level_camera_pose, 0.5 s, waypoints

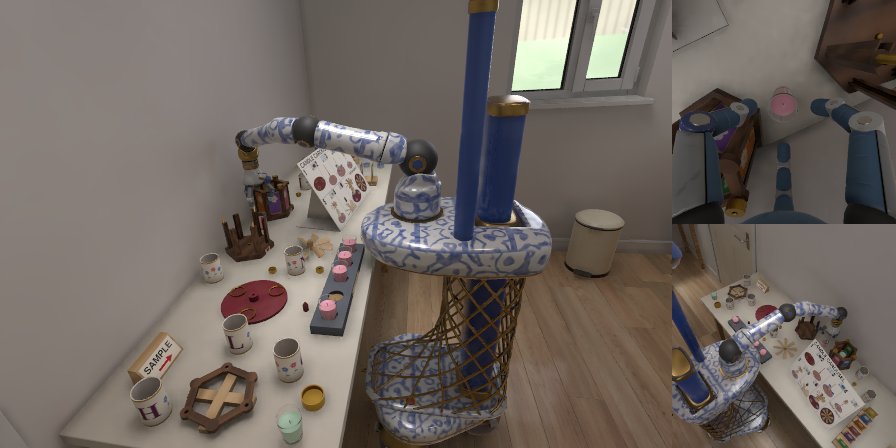R -352 565 1316, 1 100 -3, -94 0 -33, 69, tips 0 -42 146, 37 21 146, -37 21 146. Base. Camera 1491, -4 46 89, 100 8 0
R412641579501600497406500467069t500500500i500500500m500500500 B500500500

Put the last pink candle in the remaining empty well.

R412646579500600497405499468069m499501500
